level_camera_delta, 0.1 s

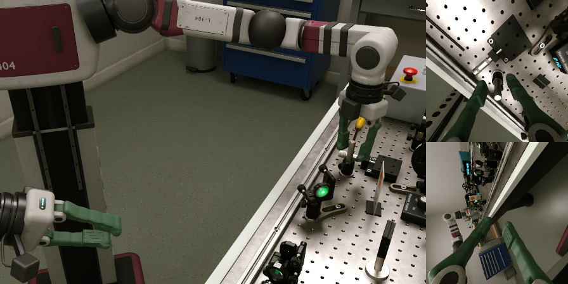R -151 466 494, 83 47 32, -53 83 16, 23. L 299 518 806, 0 100 0, 58 0 -81, 36. Camera 582, 1 53 85, 100 -1 0

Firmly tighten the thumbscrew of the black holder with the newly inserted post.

R500500500 L500500500500500500500
